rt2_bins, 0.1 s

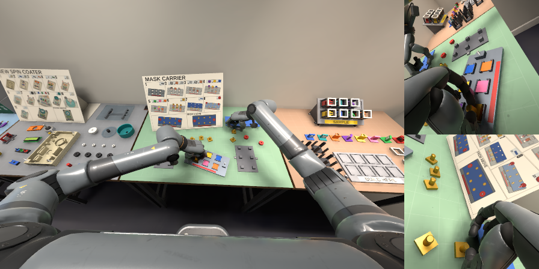R 644 -172 29, 0 0 -100, 56 83 0, 9, tips 18 29 108, 25 64 109, 6 44 75, -13 40 67. L 447 38 23, 1 0 -100, -33 95 0, 0, tips 17 -34 108, 25 -56 109, 6 -45 64, -14 -43 56. Base. Camera 126 2 618, 62 2 -78, 3 -100 0

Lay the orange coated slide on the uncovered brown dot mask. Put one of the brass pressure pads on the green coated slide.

0 128 128 128 128 128 128 232 128 128 128 128 128 128 128 128 128 128 128 128 128 128 128 128 128 128 255 128 130 128 128 126 128 128 128 128 128 128 128 128 128 128
